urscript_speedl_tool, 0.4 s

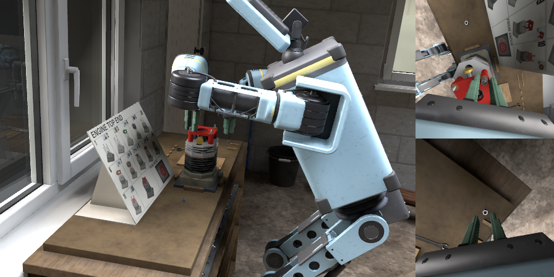R 139 583 2036, 0 100 2, 80 -1 60, 25. L -27 433 1531, -1 100 -1, -75 0 66, 22. Base. Camera 665, 2 29 96, 100 -7 0

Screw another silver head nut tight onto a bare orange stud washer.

speedl(in_tool([0.000, 0.000, 0.000, 0.00, 0.00, 0.00]), a=5) # right
rq_move(197) # right
speedl(in_tool([0.000, 0.000, 0.000, 0.00, 0.00, -0.01]), a=5) # left
rq_move(255) # left
set_base([0.000, 0.000, 0.000])
